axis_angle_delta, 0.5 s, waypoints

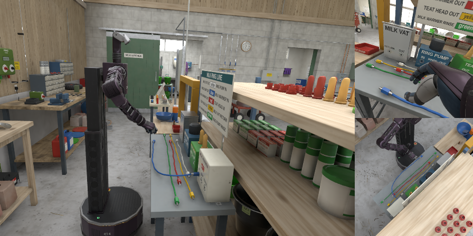R 310 -218 963, 13 47 -87, 99 -10 10, 27, tips 13 19 104, 20 59 105, 5 59 105, -8 34 55, -18 33 50. Base. Camera 295 -1640 1431, 13 96 -24, 99 -12 6

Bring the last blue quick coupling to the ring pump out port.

position: 0.1 -0.1 0.0; rotation: 0.89 -0.04 -0.46 0.4; gripper: 2.8; thumb: 0.0 0.0 0.0; index: 0.0 0.1 0.0; middle: 0.0 -0.1 0.0; ring: 0.0 0.0 0.0; little: 0.0 0.0 0.0
base: -0.1 3.9 0.0
